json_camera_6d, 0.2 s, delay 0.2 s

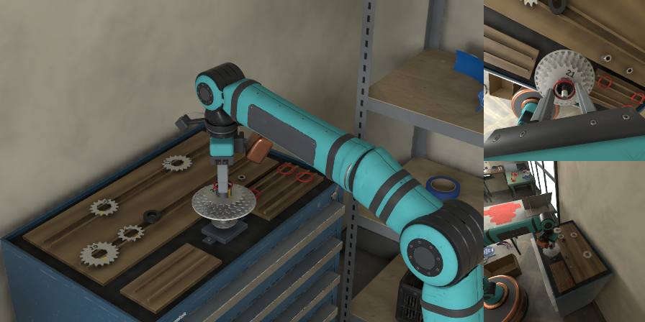R -39 42 1731, 1 85 52, 1 -52 85, 40. Camera 1073, -1 -85 -52
{"arm": {"position": [-0.039, 0.042, 1.731], "rotation": [-1.000, 0.003, 0.012, 0.008, -0.521, 0.854], "gripper": 0.040}}

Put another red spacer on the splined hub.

{"arm": {"position": [-0.039, 0.045, 1.734], "rotation": [-1.000, 0.003, 0.012, 0.008, -0.521, 0.854], "gripper": 0.030}}
